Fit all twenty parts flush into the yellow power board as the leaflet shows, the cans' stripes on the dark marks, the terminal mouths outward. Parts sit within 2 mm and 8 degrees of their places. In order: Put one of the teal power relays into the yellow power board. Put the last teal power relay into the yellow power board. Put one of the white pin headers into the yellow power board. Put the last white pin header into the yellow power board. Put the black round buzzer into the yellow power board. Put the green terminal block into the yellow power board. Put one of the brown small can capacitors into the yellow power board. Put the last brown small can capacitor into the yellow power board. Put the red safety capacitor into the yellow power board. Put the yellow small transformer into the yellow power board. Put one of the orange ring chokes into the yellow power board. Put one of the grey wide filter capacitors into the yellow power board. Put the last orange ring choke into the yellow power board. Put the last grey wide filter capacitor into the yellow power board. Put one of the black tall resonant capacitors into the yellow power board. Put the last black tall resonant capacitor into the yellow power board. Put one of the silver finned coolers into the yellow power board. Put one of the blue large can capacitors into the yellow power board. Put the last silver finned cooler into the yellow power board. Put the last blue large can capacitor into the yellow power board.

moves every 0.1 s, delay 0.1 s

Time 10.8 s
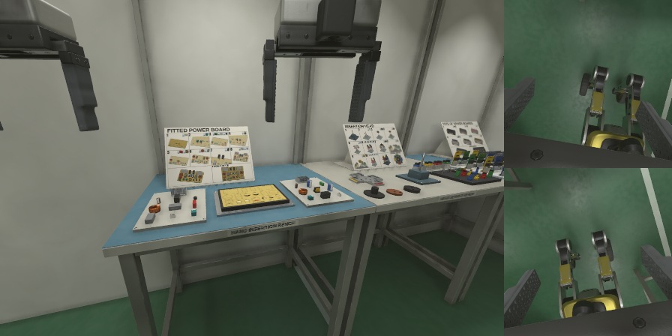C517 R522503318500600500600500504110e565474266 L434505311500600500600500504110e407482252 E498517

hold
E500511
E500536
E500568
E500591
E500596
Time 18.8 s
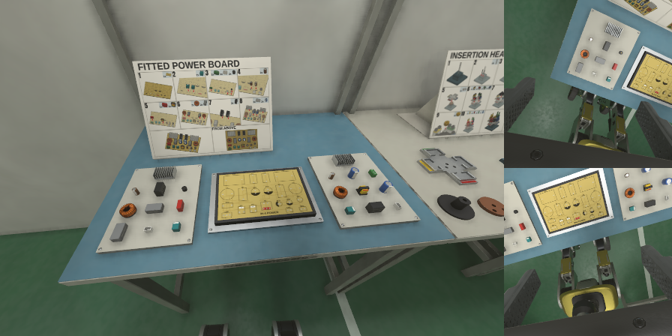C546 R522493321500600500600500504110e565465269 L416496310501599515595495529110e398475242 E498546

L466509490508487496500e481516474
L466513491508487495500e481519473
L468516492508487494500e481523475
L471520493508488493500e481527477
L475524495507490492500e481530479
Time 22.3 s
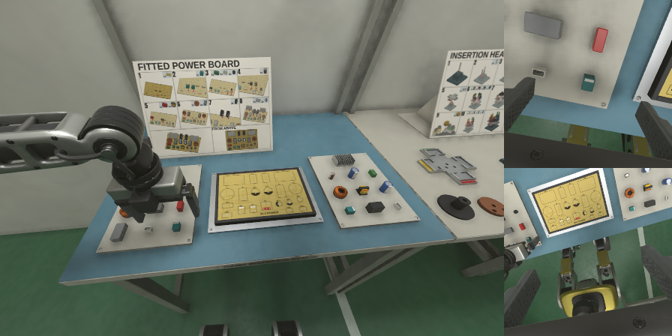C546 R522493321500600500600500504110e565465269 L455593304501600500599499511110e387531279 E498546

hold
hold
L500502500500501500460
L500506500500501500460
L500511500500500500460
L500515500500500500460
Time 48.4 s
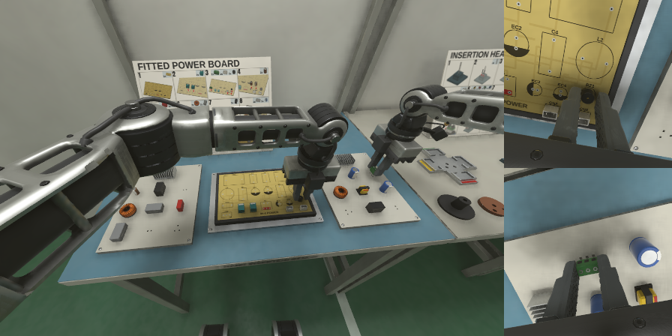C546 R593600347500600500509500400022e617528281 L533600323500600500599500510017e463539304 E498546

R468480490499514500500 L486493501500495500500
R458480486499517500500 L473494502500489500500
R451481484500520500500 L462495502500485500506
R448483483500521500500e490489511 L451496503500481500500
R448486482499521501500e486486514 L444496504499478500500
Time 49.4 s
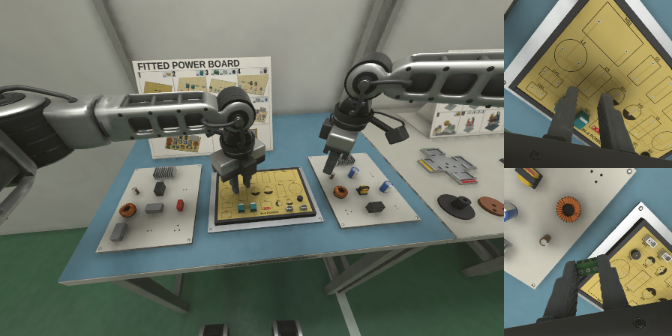C546 R547583331501600500446501416022e605517291 L491594325500600501578499563023e422536303 E498546

R449500482499522501500 L441500504500477500500
R449503483500522501500e463492521 L441501504500476500500
R449506483500522500500 L441502504499476501500
R449508483500521500500 L440503504499477501500
R449511483500521501500 L441503504500477500500
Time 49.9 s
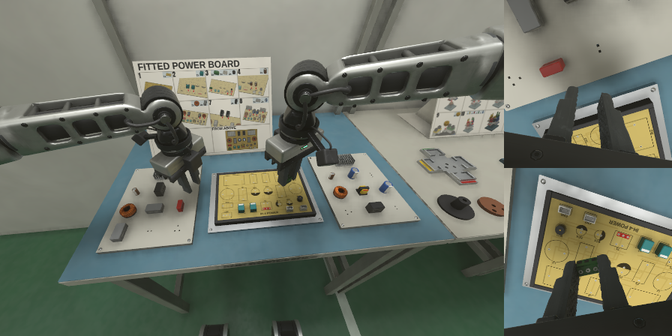C546 R519585322500600500417500444022e586514303 L459595327500600500542500591023e397536289 E498546

R449513483500522501500 L441504503500476500500
R450514483500521500500 L443505503500477501500
R456516485500518500500 L449505503500480501500
R465517489500515501500 L459505503500484500500
R477519492500510501500 L472506502500489500500
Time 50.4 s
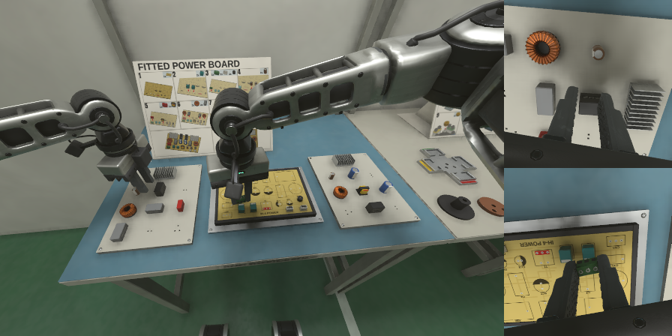C546 R492592313501600500402501479022e561517310 L428597329500600500501500600023e383536273 E498546

R486518495500506500500e482507501 L484506501500494501500
R494511498 L493503500500497501500
R498503500
hold
hold
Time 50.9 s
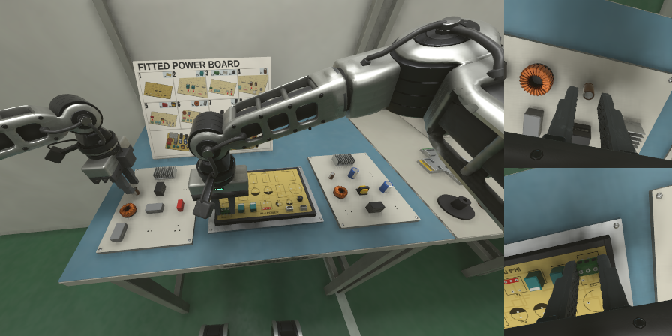C546 R485599311500600499401500489022e553520311 L419599329500600500490500599023e380537269 E498546

R500503500 L500504501
R501506501 L500507501
R501506501 L500510500
R500505500501500500500 L500510500
R500505500 L500508500
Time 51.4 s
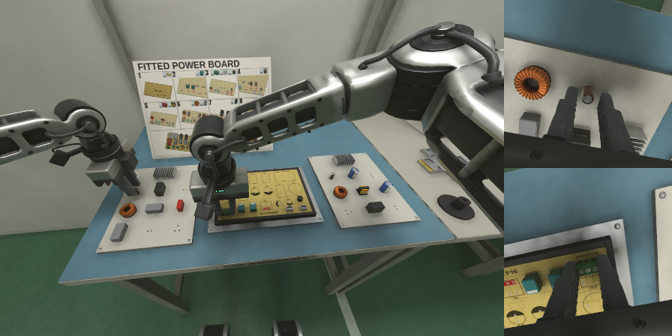C546 R485600311500600500401500489022e553521311 L419602329500600500490500599023e381538269 E498546

R500505500 L500505500500500500477
R500503500
L500501500
L500501500
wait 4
R500502500500500500510
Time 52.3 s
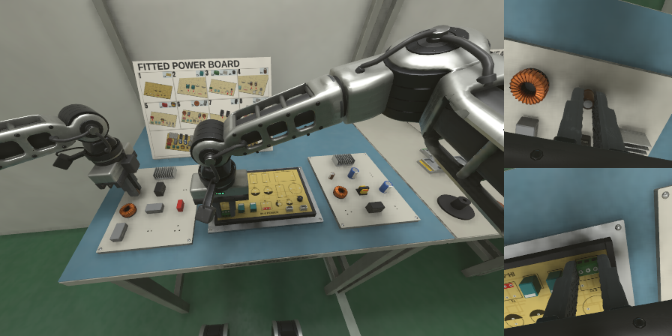C546 R485602311500600500401500489022e552522311 L419604330500600500490500599011e381538270 E498546

R500502500500500500505
hold
hold
R500498500 L500498500
R500495500 L500492500
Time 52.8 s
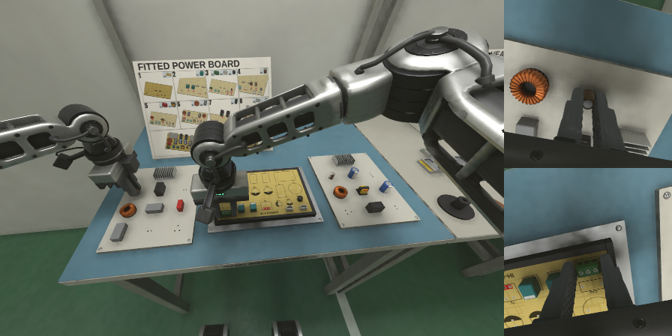C546 R485602311500600500401500489027e552522311 L419604329500600500490500599011e381538270 E498546

R500491500 L503486500500501500500
R500489500 L508483499500504500500e501491503
R503489501499499500500 L519482498500509500500
R508491503499496500500 L530482497500514500500
R516493507500490500500 L542483496500519500500
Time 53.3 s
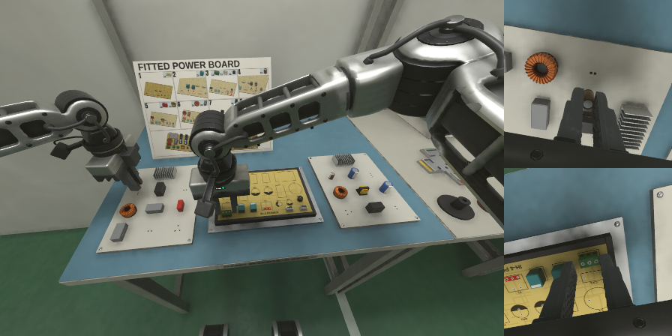C546 R486598311500600500401500488027e554520311 L425596329500600500499500600011e381536271 E498546

R526494512500484500500 L552484495500523500500
R537495516500478500496 L558485494500526500500
R546496520500473500500 L559487494499527500500
R551496522500471500500 L559489494499526499500e531494532
R552497523500470500500e547500487 L558492494500526499500
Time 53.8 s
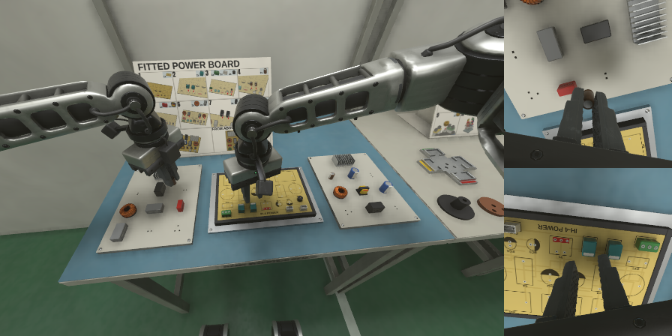C546 R504595319500600500412500452023e570518309 L454588326500600500543501590011e392534285 E498546

R551499522500469500500e543499485 L558495494500527500500
R551500522500469500500 L558497494500527500500
R552502522500469499500 L559500494500526499500
R552503523500469499500 L559502494500526499500
R551504522500469500500 L558505494500526499500
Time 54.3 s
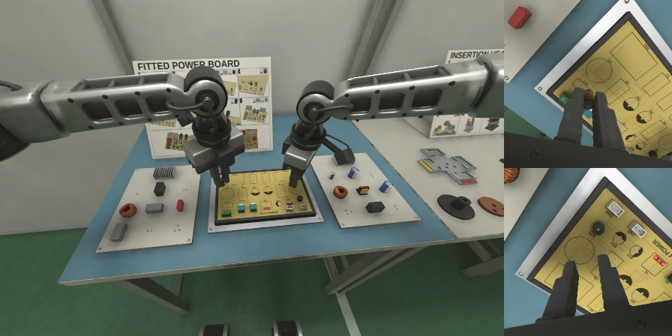C546 R532594331500600500452500412023e593519301 L486586323500600499581501558011e414532300 E498546

R551505522500469500500 L558508494500527500500
R548505521500471499500 L554510494501525500500
R541506518500475499500 L547511495501521499500
R531507513500481500500 L535513496500516499500
R520507509500487500500 L522515498500510499500
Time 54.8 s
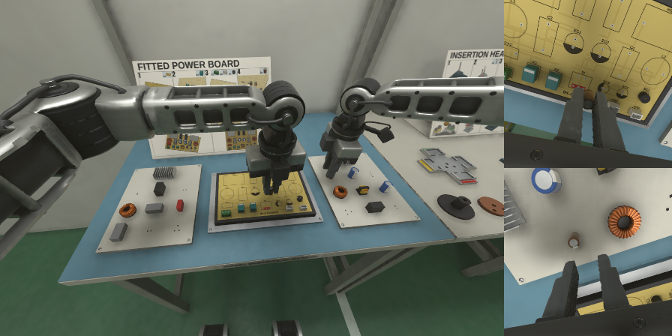C546 R557597342500600500501500400023e605524293 L514591320500600500599500517011e441534307 E498546

R510505505500493500500 L512512499500505499500
R503503502 L504506500500502500500
hold
hold
hold
R500503500e499498501 L500504500
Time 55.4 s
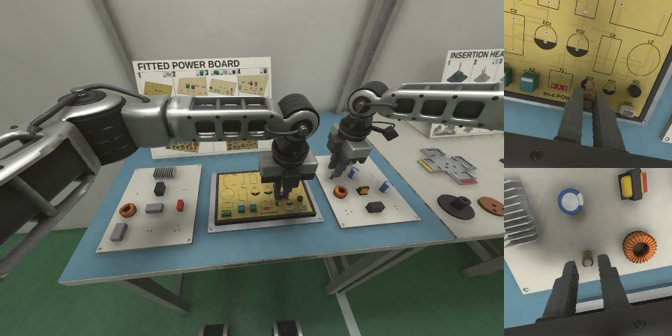C546 R561599344500600499510499401023e607526291 L519595319500600500600500510011e448537307 E498546

R500507500e499500501 L500508500
R500509500e499502501 L500510500
R500510500 L500510500
R500507500 L500507500
R500505500501500500477 L500506500
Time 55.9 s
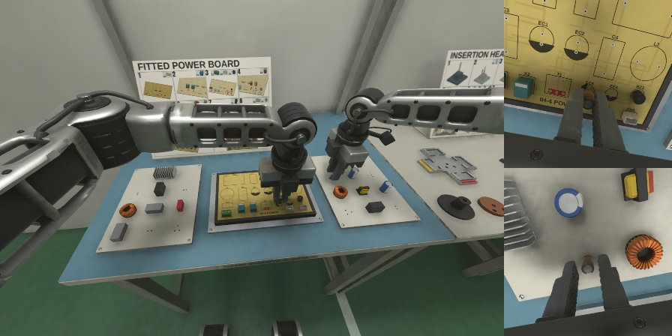C546 R561603344500600499510499401023e606526292 L519599319500600499599500510011e448539307 E498546

R500503500 L500505500
R501502500 L500505500
L500503500
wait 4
L500500500
hold
hold
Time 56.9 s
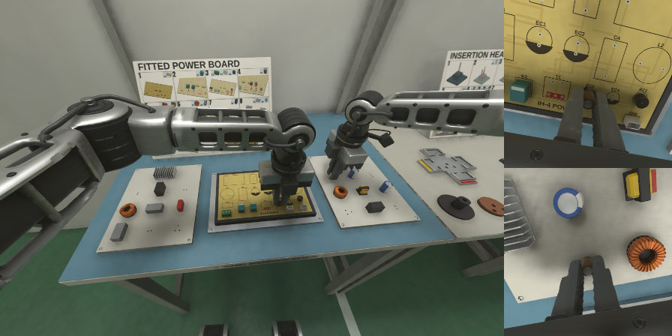C546 R561604344500600500510500401011e607527292 L519601319500600500599500510011e448540307 E498546

hold
L500500501500500500510
L500500501500500500505
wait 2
R501500500 L500499500
R501494500 L500497500
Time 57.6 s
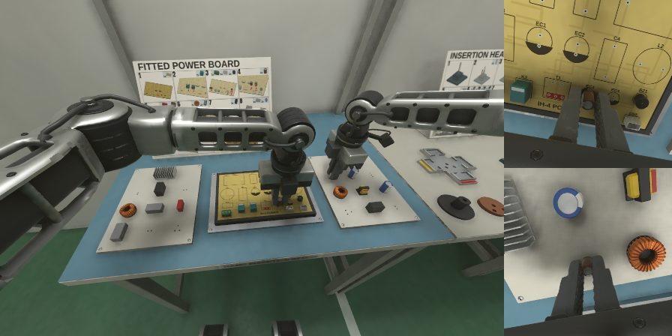C546 R561604344500600500510500401011e607527292 L519601319500600500599500510016e448540307 E498546

R500491500 L500493500
R500493500 L500488499
R499496499500498500500 L498487500
R496495498500495500500 L494489500
R492492495500490500500 L486492500
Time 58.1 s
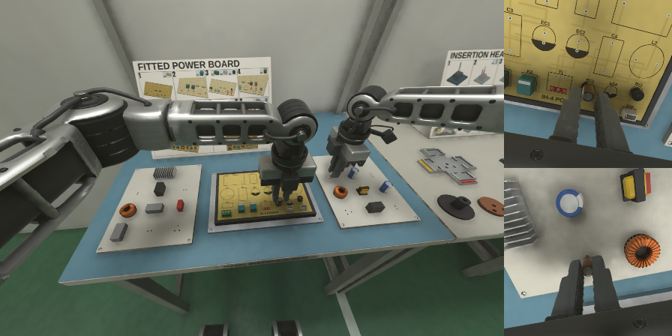C546 R561601344500600500511500401011e607526291 L518597319500600500599500510016e447537307 E498546

R486490491500483500500 L476494499
R481489487500476500500 L465495499500499500506
R475489484499470500500 L456497499
R472489482499466499500 L450499499500500500500
R472490481500465500500e490492507 L448500499
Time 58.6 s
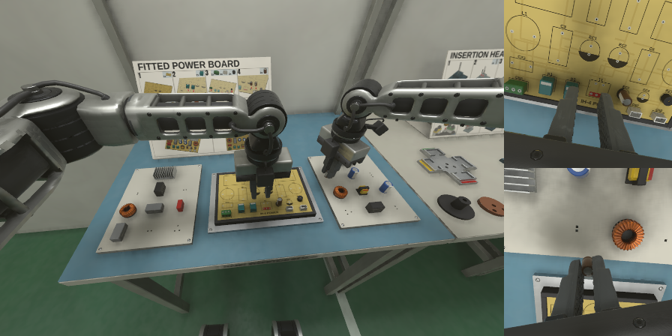C546 R553596338500600500546500411011e606524292 L503593319500600500599500511022e432535306 E498546

R472492481500464500500 L448501499
R472494481500464500500 L449502499
R471495481500465500500 L449504499
R472496481499465500500 L449506499
R474498482499466500500 L451507499
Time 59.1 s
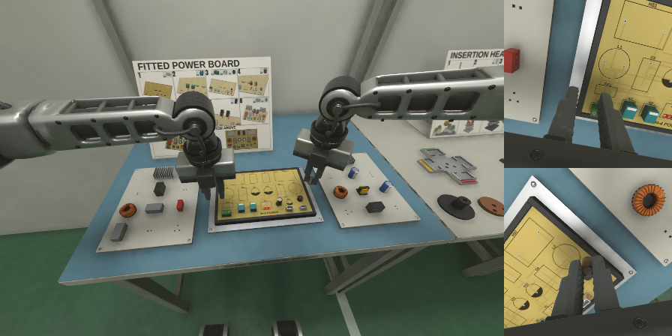C546 R537591328500600501591500459011e600521296 L475594318500600500599500511022e407535296 E498546

R477500485500471500500 L458508500
R481502488500477501500 L467508500
R488504492500485501500e491499505 L478508500
R493505495500491500500 L487507499
hold
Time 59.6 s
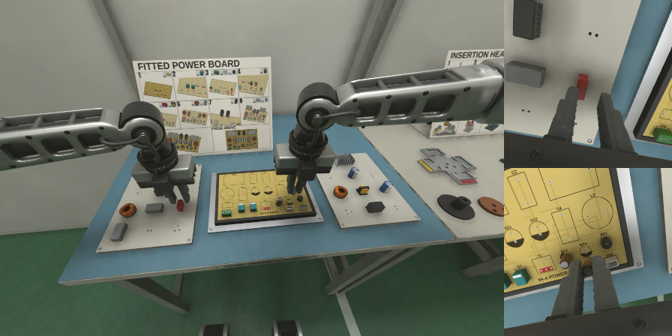C546 R526592321500600500600500507011e594521301 L455598318500600500599500511022e392537284 E498546

L499502500
hold
L500500500
R500502500 L500501500
R500505500 L500504501
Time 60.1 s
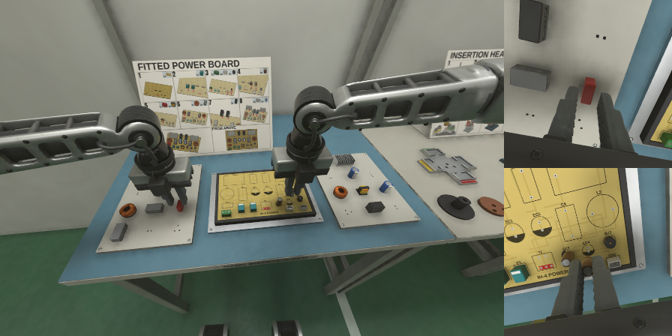C546 R526592320500600500599500510011e593521301 L454599318500600500599500511022e391537283 E498546

R501508500 L500508501
R501509500 L500510500
R500510500 L501509500
R500511500 L501506500
R500510500 L500504500500500500478
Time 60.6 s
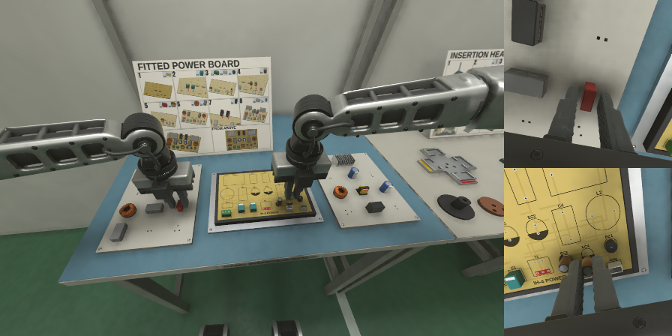C546 R526596320500600500600500510011e593523301 L454603318500600500599500511022e391539284 E498546

R500507500
R500505501 L500501500
R500505501 L500501500
R500505500
hold
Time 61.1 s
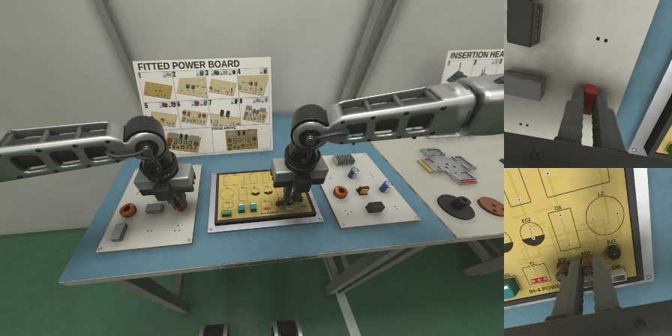C546 R526600320500600500600500510011e592525302 L454604318500600500599500511011e391539284 E498546

hold
R500502500500500500510
R500502500500500500505
hold
hold
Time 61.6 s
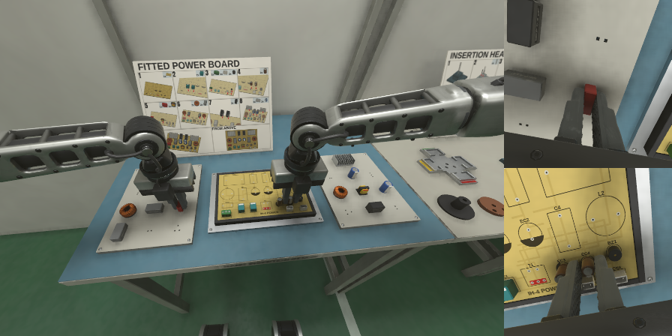C546 R526601320500600500600500510016e592525302 L454604318500600500599500511011e391539284 E498546

R500498500 L500499500
R500495500 L500493500
R500492500 L500489500
R500489500 L502490500500497500500
R502487500499501500500 L506493500500492500500
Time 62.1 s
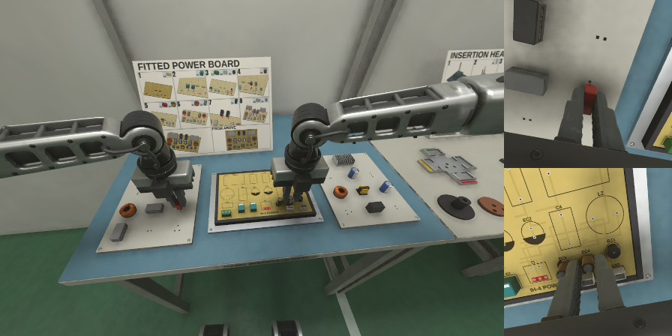C546 R526600320500600500600500510016e593524302 L454602318500600500599500511011e391538283 E498546

R505489501500504500500 L510493500500485500500
R512492502500510500500 L514493500500479500500
R520494504500517500500 L518492500500474500500e512494512
R529495506500524500516 L521492501500471500500e513494513
R537496507500530500500 L521493500500470500500e516500513
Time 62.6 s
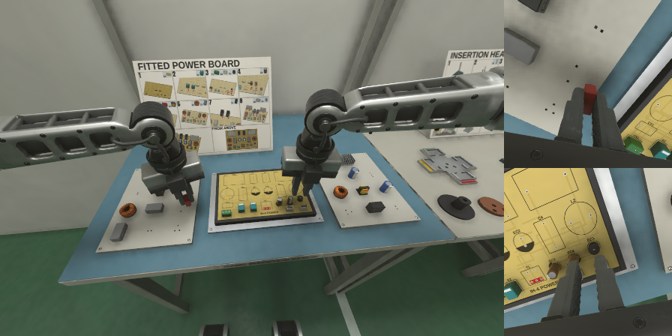C546 R532594321500600500600500491016e597522299 L461597318500600500589500546011e395536287 E498546

R541498508500534500500 L521494500500470500500e515501512
R542499509500536500500 L521495500500469500500
R542501509500536500500 L521496500500469500500
R542502509500535500500 L521496500500469500500
R543504508500535500500e518502478 L521497500500470500500
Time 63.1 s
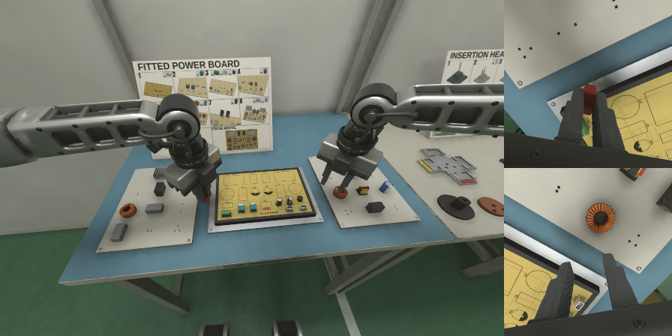C546 R554593326500600500574501432032e611523287 L473595318500600500550500587011e404537294 E498546

R543505508500536500500 L521498500500470499500
R540506508500534499500 L520499500501471499500
R535508507500529499500 L517501500500474500500
R527508506500523500500 L513502500500480500500
R518508504500515500500 L509503500500487500500
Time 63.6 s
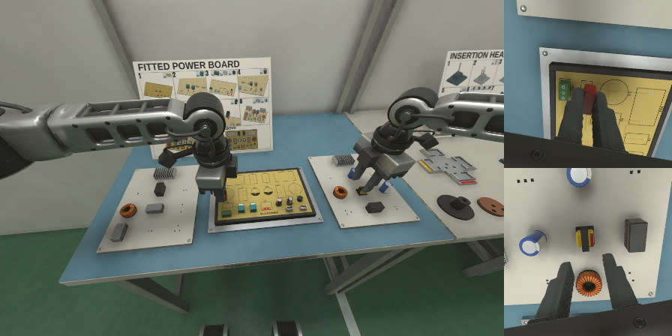C546 R575597330500600500522500402032e620526276 L483594318500600500500500600011e412538299 E498546

R510506502500508500500 L505502499500492500500
R505504501
R501501500500501500500 L500501500
hold
hold
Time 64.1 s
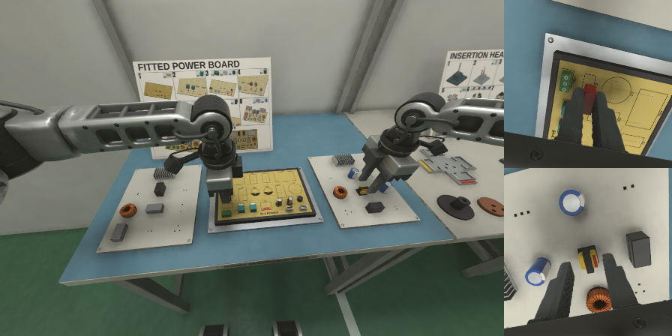C546 R579599331500600500510500401032e621527274 L485595318500600500490500600011e415539300 E498546

hold
R500504500 L500504500
R499508500 L500509500
R500510500 L500511500
R500509500 L500511500
R500507500 L500509500
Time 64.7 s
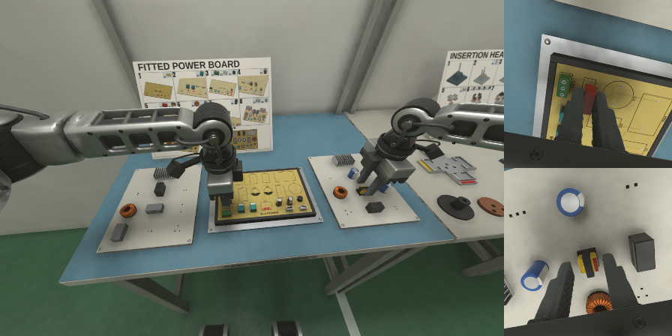C546 R579602331500600500510500401032e621528275 L485599318500600500490500600011e415540300 E498546

R500505500500500500468 L500506500
R500503500 L500505500
L500505500
hold
L500502500
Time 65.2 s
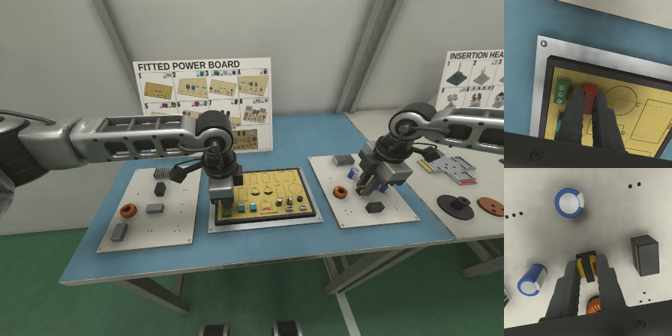C546 R579604331500600500510500401019e620528275 L485602318500600500490500600011e415542300 E498546

hold
hold
L500500500
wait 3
L500500500500500500510
L500500500500500500505
hold
hold
R500500500 L500499500
